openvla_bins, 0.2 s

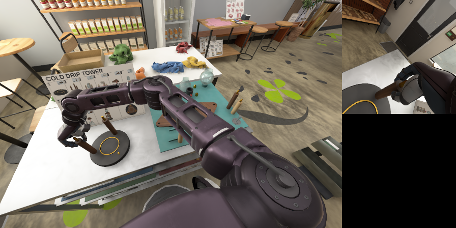R -375 115 469, 1 61 79, -87 39 -29, 19, tips 12 23 104, 20 55 105, 5 55 105, -8 34 53, -18 33 49. Base. Head -28 52. Camera 1395, 0 -62 -78

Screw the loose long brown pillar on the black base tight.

128 128 128 128 169 179 14 128 129 127 128 127 128 128 127 128 128 128 127 129 128 127 128 128 128 128 128
